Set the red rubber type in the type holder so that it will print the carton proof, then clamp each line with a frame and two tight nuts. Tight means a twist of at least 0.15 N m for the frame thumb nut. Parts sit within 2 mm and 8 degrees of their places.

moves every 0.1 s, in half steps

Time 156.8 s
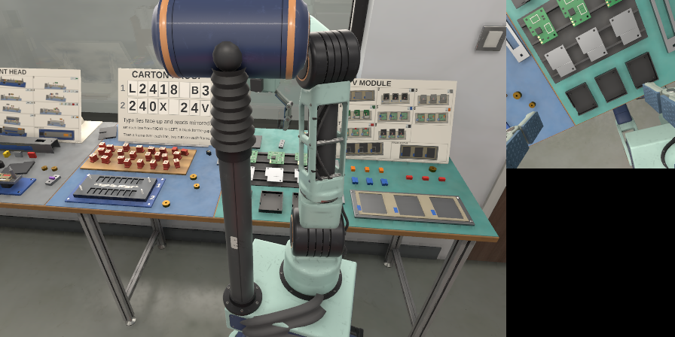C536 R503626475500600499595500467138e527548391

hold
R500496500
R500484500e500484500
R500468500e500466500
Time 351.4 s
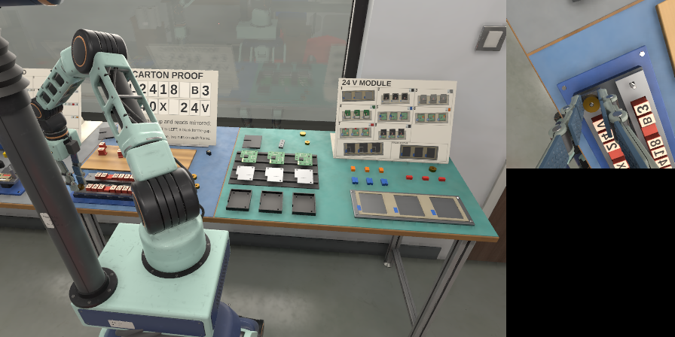C536 R349675473500600500529500596024e413558436

R502500502500522500500
R502500504500532500500
R500500502500522500500
hold
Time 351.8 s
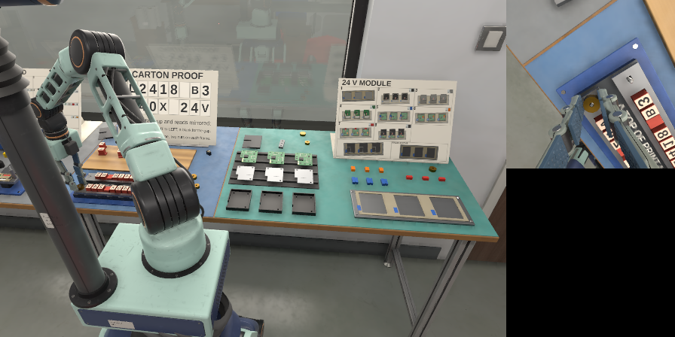C536 R349675473500600500543500590024e413557436

hold
R502500502502518500500
R502500502502532500500
R502500502500524500500
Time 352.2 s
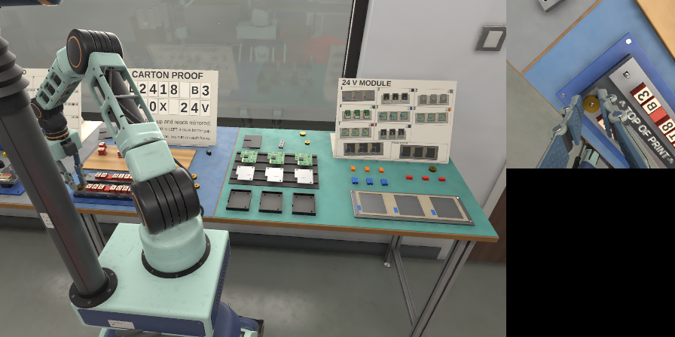C536 R349675473500600500555500583023e412557435

hold
hold
R502500502500516500500
R502500502500532500500
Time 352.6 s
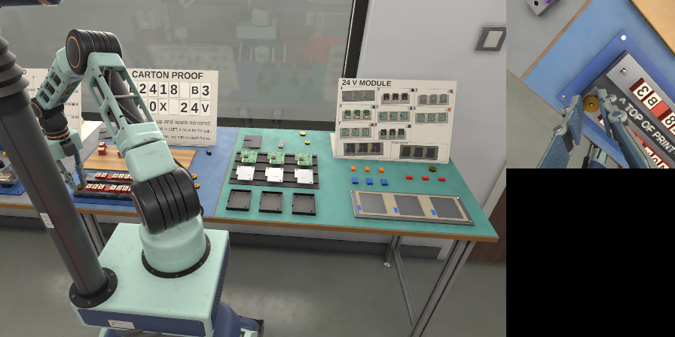C536 R349675473500600499564501577023e411557434

R502500502502524500500
hold
hold
R502500502500502500510
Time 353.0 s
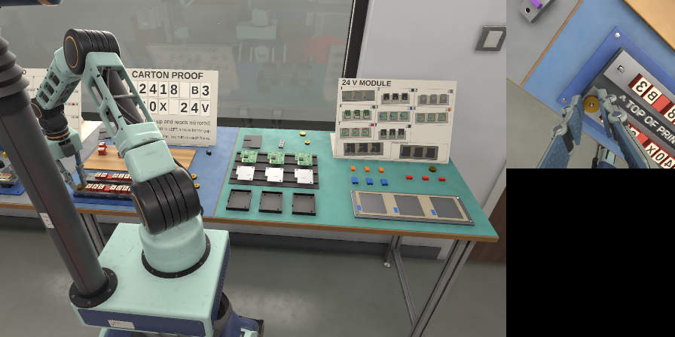C536 R349675473500600500568500573022e411556433

R502500502500502500508
hold
hold
R498496498
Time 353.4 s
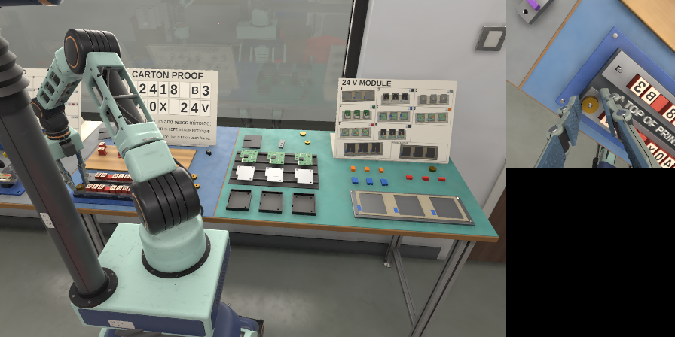C536 R350675474500600500569500573031e411556433

R498480498
R500460498
R502430500
R508410501498498498504
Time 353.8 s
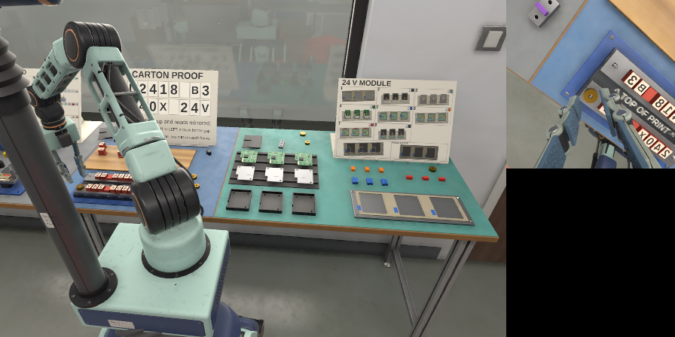C536 R350664474500600500569500573031e413552431

R530410505500494498500
R555432510500490500500
R584462518498484500500
R606486523498478498500
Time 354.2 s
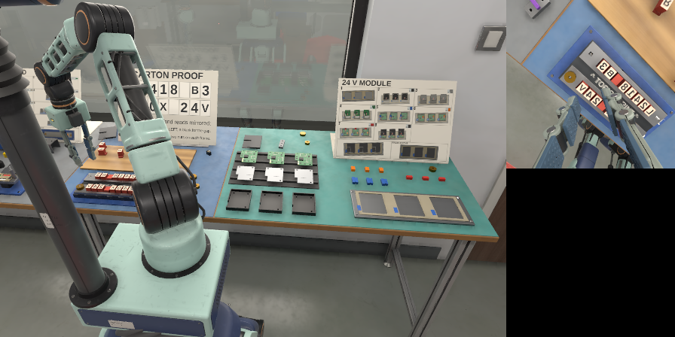C536 R364651477500600500561500579035e424542427

R614500523498478498500
R616500524500478500500
R618500524500478500500
R620500524500476498500e567484494
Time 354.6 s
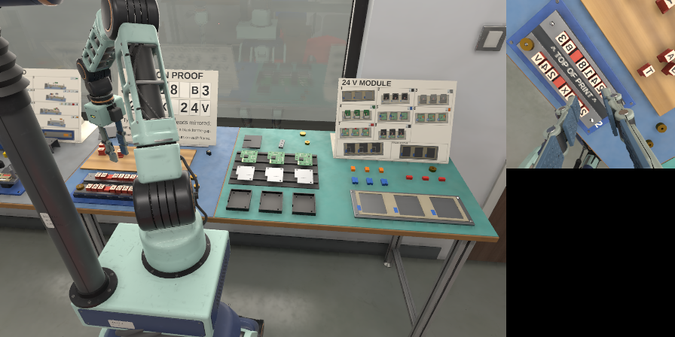C536 R390651482499600500547500588035e438536425

R616500524498476498500e563488495
R618500526498478498500
R618502524500478498500
R616500524500478498500
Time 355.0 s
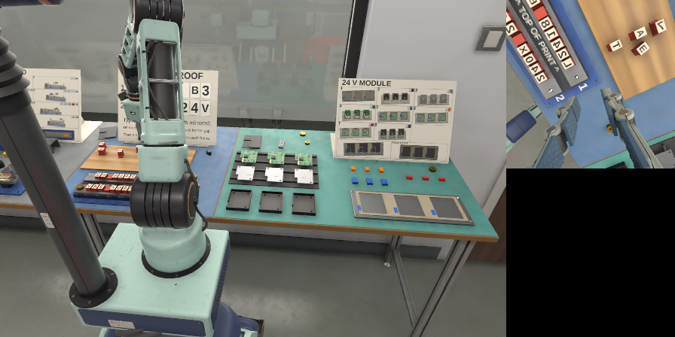C536 R416651487500600500530500595035e451534423

R618500524500476498500
R614504523500478498500
R596516519500482498500
R575530515500484498500
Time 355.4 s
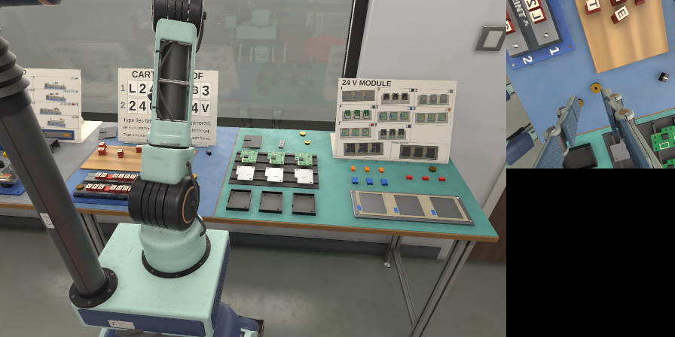C536 R438654491500600500515500599035e462534422

R543550509
R520562504
R506554503500498498500
R500536500
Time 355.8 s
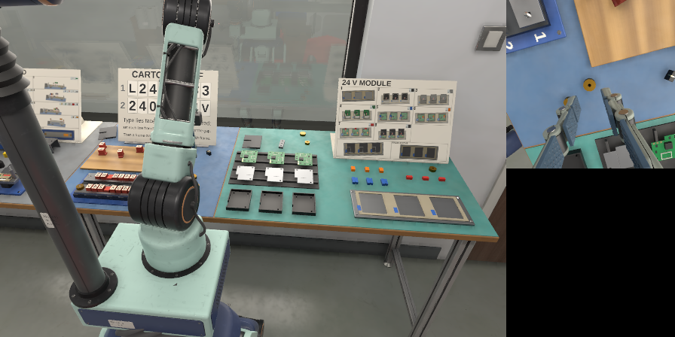C536 R443664492500600500512500599035e465538428

R498516500500500500500
hold
R500500500
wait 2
R500506500
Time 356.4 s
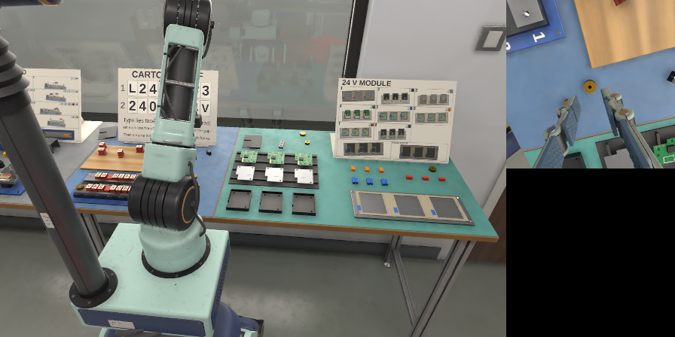C536 R442666492500600500512500599035e465539429

R500518500
R500534500
R500546500
R498552498
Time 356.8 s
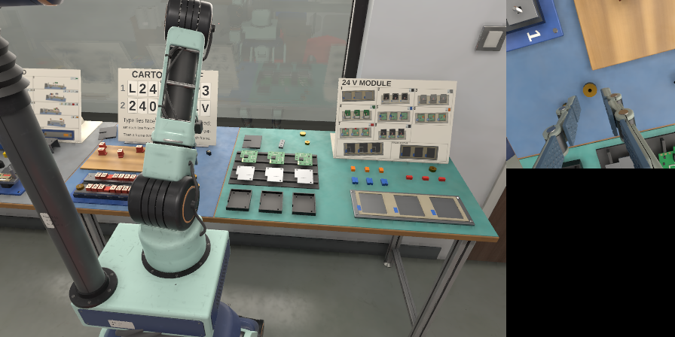C536 R442673492500600499512501599035e465542433

R498550500502500500500
R498538500
R500522500502500500480
R500510500
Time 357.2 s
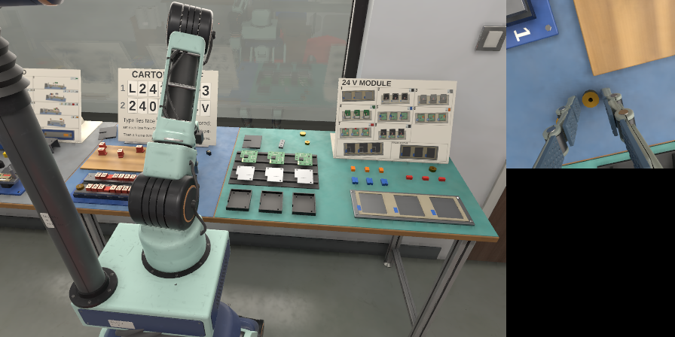C536 R442682492500600500512500599034e464546437

R500504500500500500500
R500500500
hold
hold
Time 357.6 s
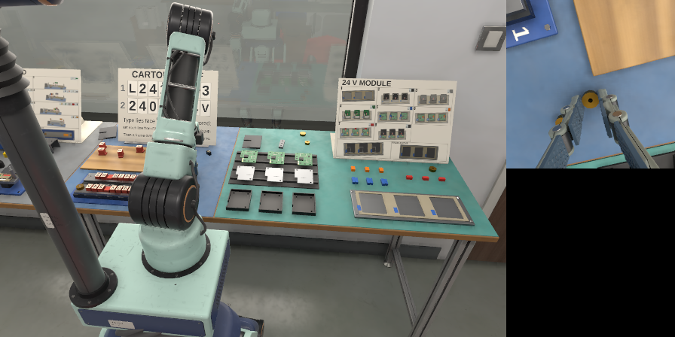C536 R442682492500600500512500599024e464546437

R500496500
R500482500
R500460500
R500426500
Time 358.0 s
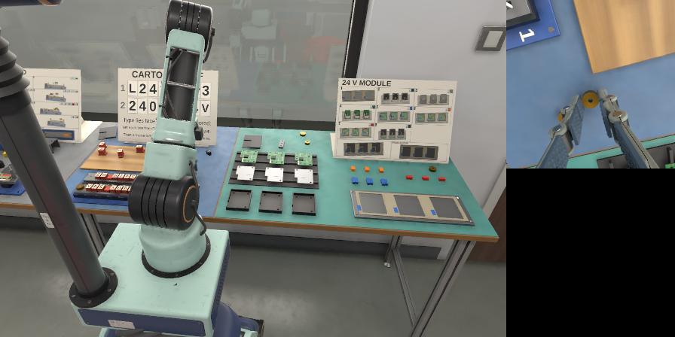C536 R442676492500600500512500599024e464544435

R498402498
R490394497
R474404499498496500500
R442432499498488500500
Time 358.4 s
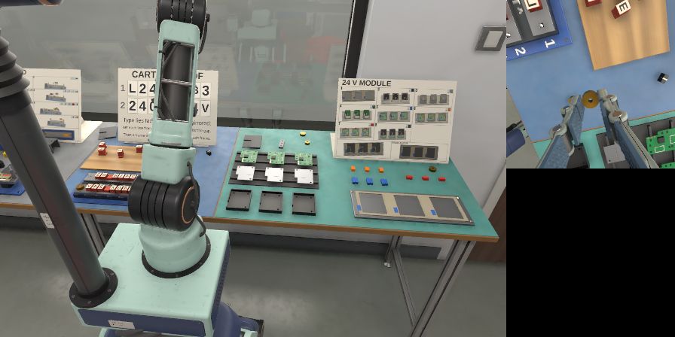C536 R438654492500600501510499599024e463535423

R410466495498484500500
R386488495500480500500
R376496495500478500500
R374500495500478500500
